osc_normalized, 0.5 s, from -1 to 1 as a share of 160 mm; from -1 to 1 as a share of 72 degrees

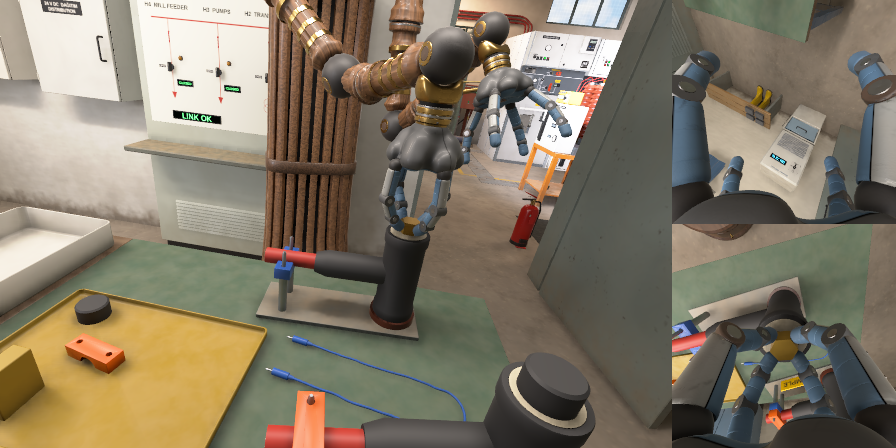R 722 69 242, 0 0 -100, 98 20 0, 33, tips 0 -26 180, 26 0 180, 1 26 180, -25 0 179. L 561 370 364, 50 13 -85, -68 -54 -49, 195, tips 0 110 179, 110 0 179, 0 -110 179, -110 0 179. Camera 1261 -216 497, -88 23 -43, 20 97 10

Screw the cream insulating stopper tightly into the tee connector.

[-0.001, 0.000, 0.000, 0.004, -0.001, -0.440, 0.85, 0.000, 0.110, -0.068, -0.168, 0.001, -0.092, -0.005, -0.168, -0.093, 0.163, 0.001, -0.097, 0.000, 0.000, 0.000, 0.000, 0.000, 0.000, -1.00, 0.000, 0.000, 0.000, 0.000, 0.000, 0.000, 0.000, 0.000, 0.000, 0.000, 0.000, 0.000]
